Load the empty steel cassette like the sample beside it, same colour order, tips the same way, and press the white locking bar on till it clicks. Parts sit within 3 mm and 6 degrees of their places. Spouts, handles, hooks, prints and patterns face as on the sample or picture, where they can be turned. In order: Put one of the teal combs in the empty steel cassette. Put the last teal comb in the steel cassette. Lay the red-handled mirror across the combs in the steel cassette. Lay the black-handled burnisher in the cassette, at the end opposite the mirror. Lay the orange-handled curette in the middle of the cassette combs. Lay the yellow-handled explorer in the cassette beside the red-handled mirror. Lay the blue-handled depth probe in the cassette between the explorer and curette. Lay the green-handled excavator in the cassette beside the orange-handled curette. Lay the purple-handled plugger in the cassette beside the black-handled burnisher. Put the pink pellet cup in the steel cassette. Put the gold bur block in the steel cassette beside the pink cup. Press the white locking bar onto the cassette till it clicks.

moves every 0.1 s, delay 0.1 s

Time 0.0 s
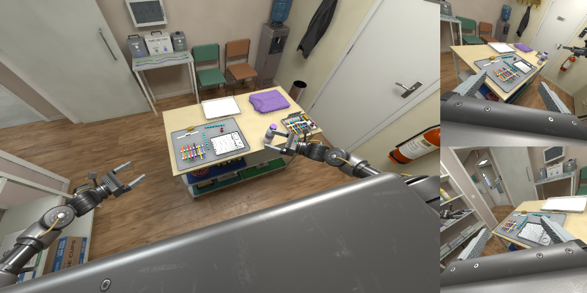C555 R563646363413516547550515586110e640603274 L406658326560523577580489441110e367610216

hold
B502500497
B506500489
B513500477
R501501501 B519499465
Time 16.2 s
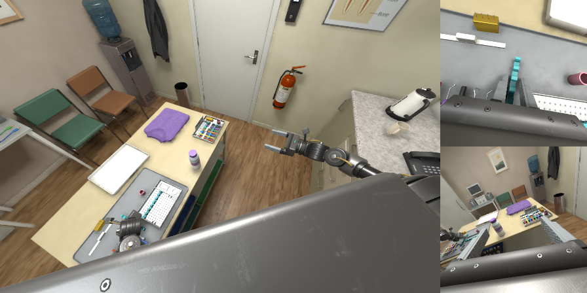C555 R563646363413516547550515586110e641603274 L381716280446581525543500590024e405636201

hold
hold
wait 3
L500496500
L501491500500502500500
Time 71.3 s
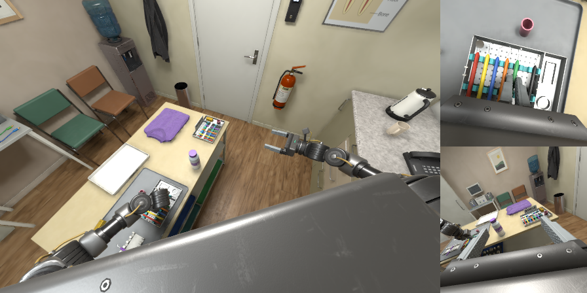C555 R563646363413516547550515586110e641603275 L417711302461591517540500592007e395631239

hold
hold
hold
hold
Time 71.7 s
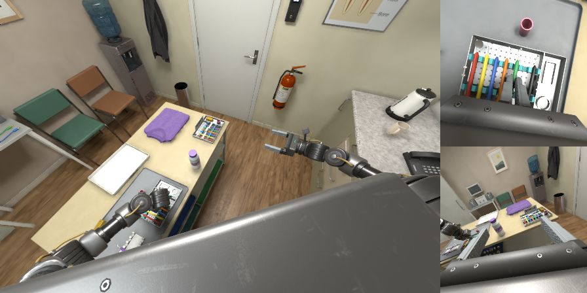C555 R563646363413516547550515586110e640603274 L417712302461591517540500592007e395631239

L500501499
L499503500
L499505500
L499506500
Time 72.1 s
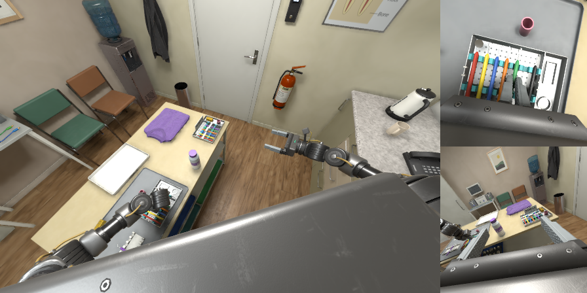C555 R563646363413516547550515586110e640603274 L417713302461591517540500592007e395631239

L500506500
L500505501
L500503500
L500502500501500500510
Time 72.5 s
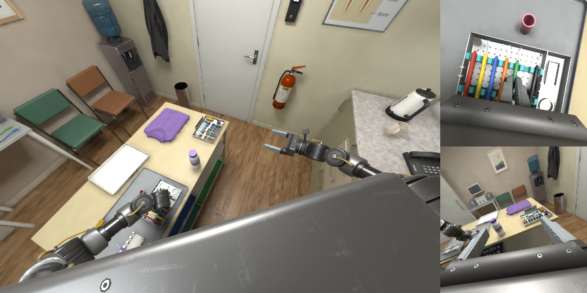C555 R563646363413516547550515586110e641603274 L417715302461591517540500592007e395631241

L501501500500500500505
L500500500500500500500
hold
hold
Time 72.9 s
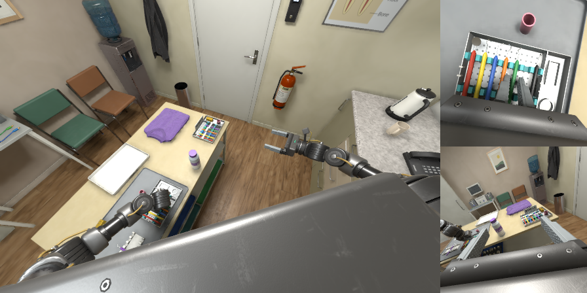C555 R563646363413516547550515586110e640603274 L417715302461591517540500592017e395631241

hold
hold
hold
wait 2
L500492500
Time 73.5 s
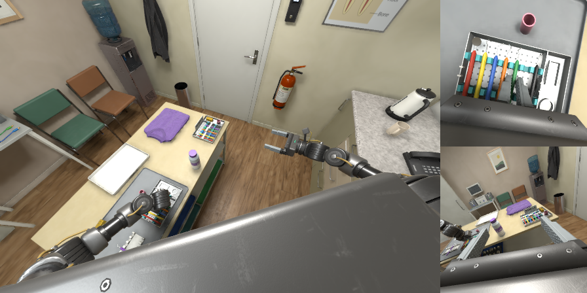C555 R563646363413516547550515586110e640603274 L417715302461591517540500592012e395631241

L499485498
L494481487500500501500
L489482475501500502500
L483485462502500504500
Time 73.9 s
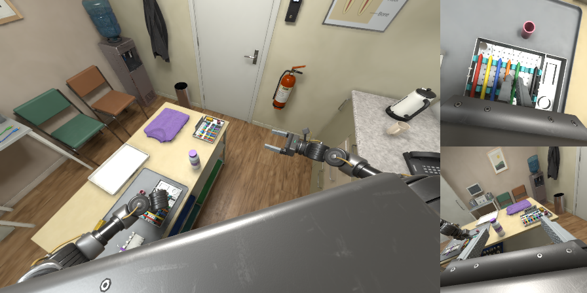C555 R563646363413516547550515586110e640603274 L415708297460590517540500592012e391630234

L480489455502500504500
L478493452502500504500
L478496452502500504500
L478499451501500505500
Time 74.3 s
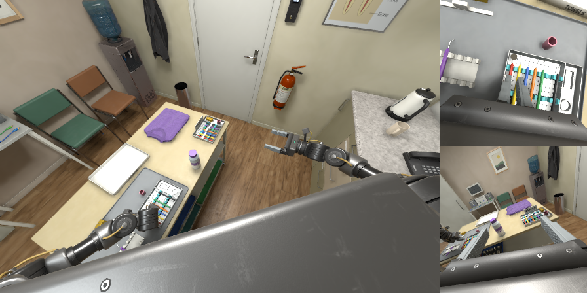C555 R563646363413516547550515586110e641603275 L407705279455587521540499592012e377620229

L479502451501500504500
L479504450501500504500
L478506451502500504500
L479509452501500504500
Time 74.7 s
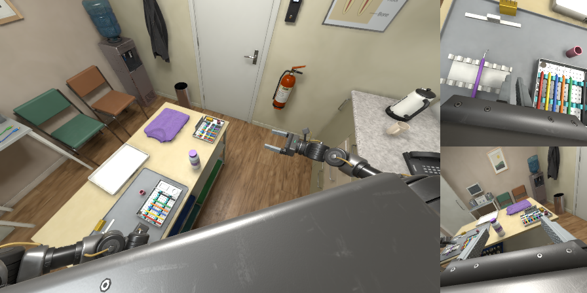C555 R563646363413516547550515586110e641603275 L399706259450584523540499591012e368609241

L480510457501500504500
L486510470500500503500
L492509483500500502500
L497507492500500501500
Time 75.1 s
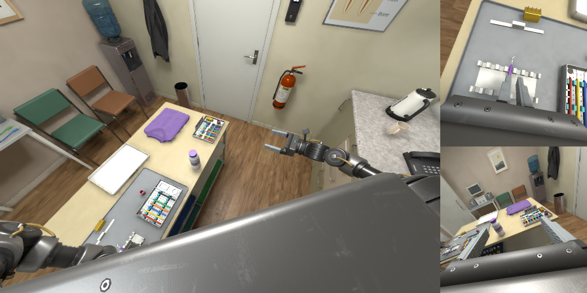C555 R563646363413516547550515586110e640603274 L392709246447581524540500591012e371609250

L499504496
hold
hold
hold
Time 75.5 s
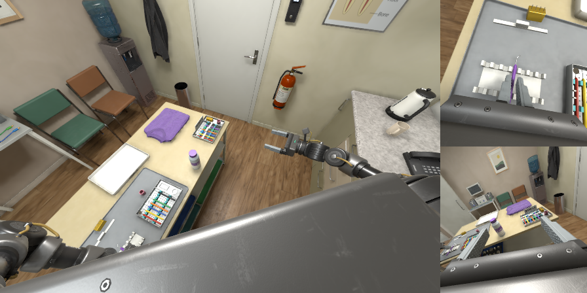C555 R563646363413516547550515586110e640603274 L392710245446581524541500591012e372609250

hold
L500504500
L500508500
L501511500
L501511500
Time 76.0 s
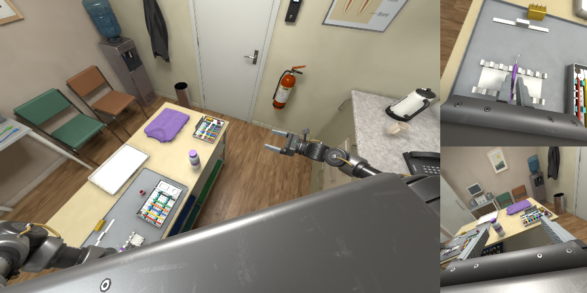C555 R563646363413516547550515586110e641603275 L392712245446581524541500591012e373611250

L500508500
L500504500
L500502500
hold
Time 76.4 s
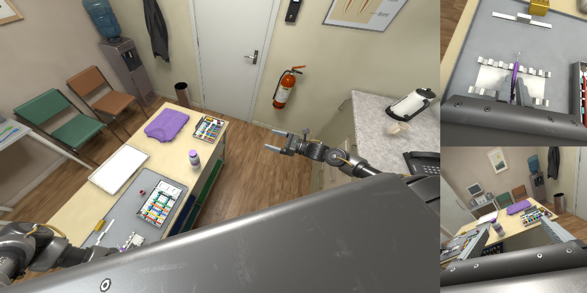C555 R563646363413516547550515586110e641603275 L392715245446581524541500591012e374612250

hold
L500500500500501500488
hold
hold
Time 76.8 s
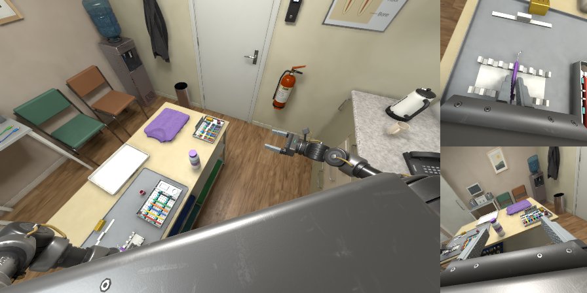C555 R563646363413516547550515586110e641603275 L392716245446581524541500591007e375612251

hold
hold
hold
L500492500
L501484502
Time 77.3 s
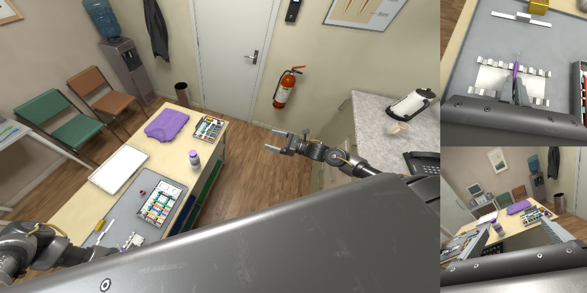C555 R563646363413516547550515586110e641603274 L392715245446581524541500591007e374612251

L506481513
L512482527
L519485541
L521488549501499500500
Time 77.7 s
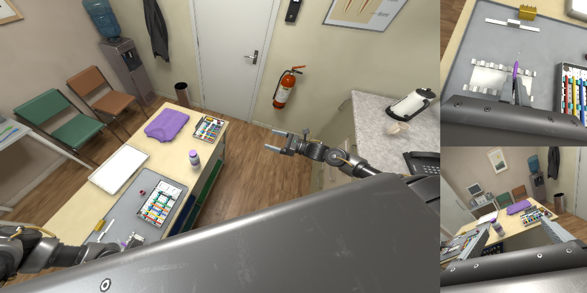C555 R563646363413516547550515586110e641603274 L397707254446581524541501591007e370610245

L523492553
L523493554
L524496554
L524499554
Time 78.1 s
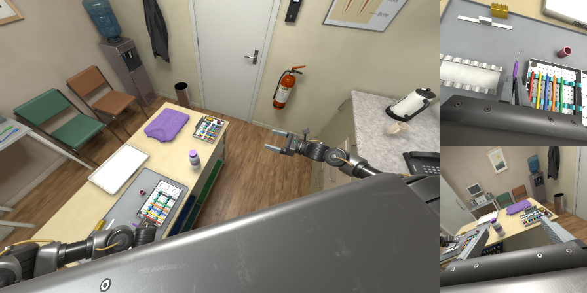C555 R563646363413516547550515586110e641603275 L405705275446581523540500592007e375618237

L525502554
L525505554
L524509552
L522512547
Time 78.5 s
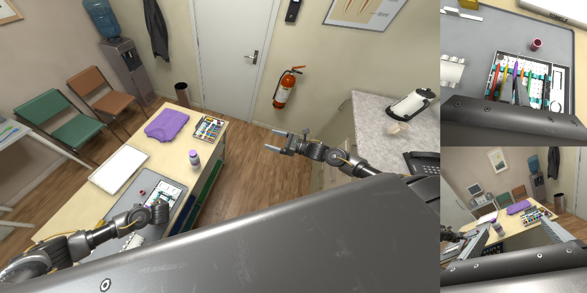C555 R563646363413516547550515586110e641603275 L415707297446581524540500592007e389626244

L516512535
L510510521
L504507508
L502504503
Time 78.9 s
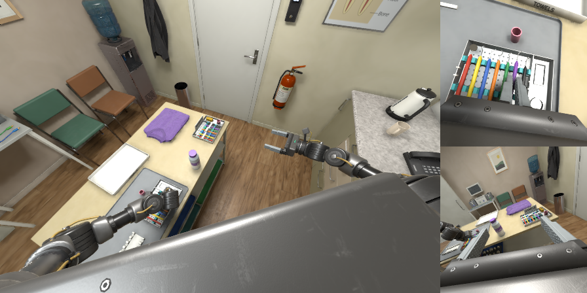C555 R563646363413516547550515586110e640603274 L419711307446581524540500591007e396628252

L500501501
hold
hold
L500502500499499500500
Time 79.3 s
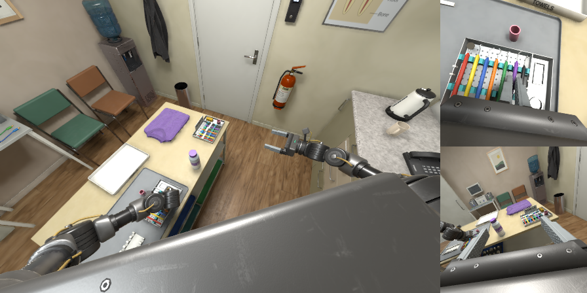C555 R563646363413516547550515586110e640603274 L419711307446581524540500591007e397628252

L500504500
L500506500
L499507500
L500506500
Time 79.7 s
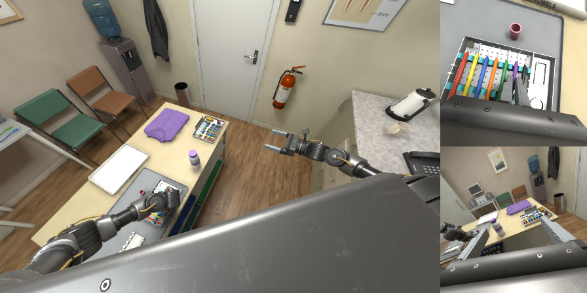C555 R563646363413516547550515586110e640603275 L419713307446581523540500592007e398629253

L500505500
L500503499
L500502499500500500510
L501501500500500500505
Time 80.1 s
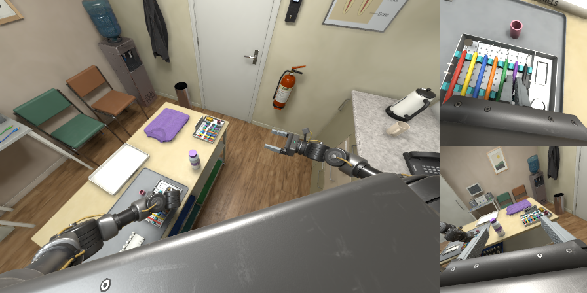C555 R563646363413516547550515586110e640603275 L419715307446581523540500592007e399629253

hold
L500501500
hold
hold
hold
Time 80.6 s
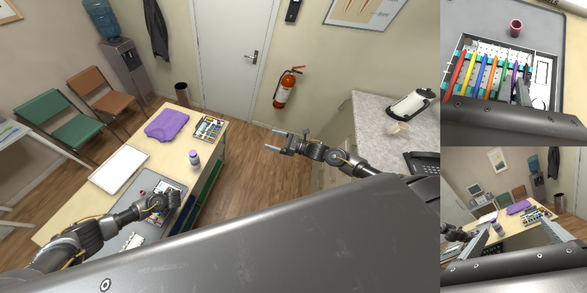C555 R563646363413516547550515586110e640603274 L419715307446581523540500592012e399629253

L500492499
L498484500500501500500
L489481503500505500500
L478484507501510501529
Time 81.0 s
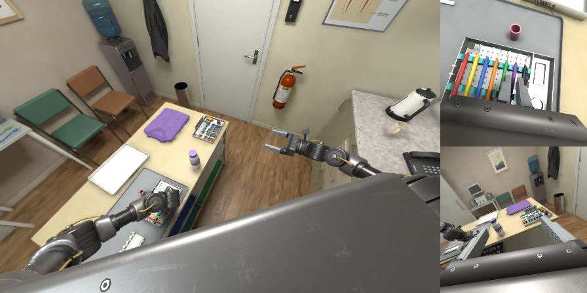C555 R563646363413516547550515586110e640603274 L418710308447581524542500591012e395628252

L468488510501515501500
L464491512501518501500
L461494512500519501500
L462496512500519501500
